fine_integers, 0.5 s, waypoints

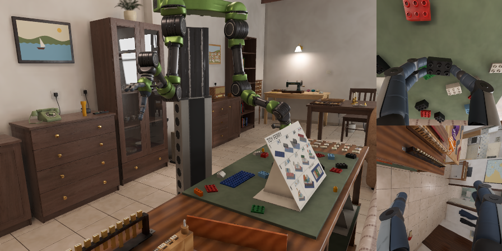R 468 -593 1217, 61 -60 -52, 37 -38 85, 126, tips 0 -75 146, 12 74 147, -12 74 147. L 438 310 883, 0 -2 -100, -31 95 -2, 41, tips 0 29 145, 12 -29 147, -12 -30 146. Base. Camera 1548 -926 1350, -86 46 -20, 47 88 -3
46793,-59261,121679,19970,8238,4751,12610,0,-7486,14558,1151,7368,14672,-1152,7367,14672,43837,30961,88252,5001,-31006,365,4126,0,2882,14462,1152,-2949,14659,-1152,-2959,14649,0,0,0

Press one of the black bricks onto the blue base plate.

46700,-59238,121633,19971,8233,4764,12610,0,-7483,14560,1152,7360,14675,-1151,7360,14675,47819,29496,88252,1652,-31517,242,2645,0,296,13519,1151,-755,13966,-1151,-765,13959,-2,-1,0
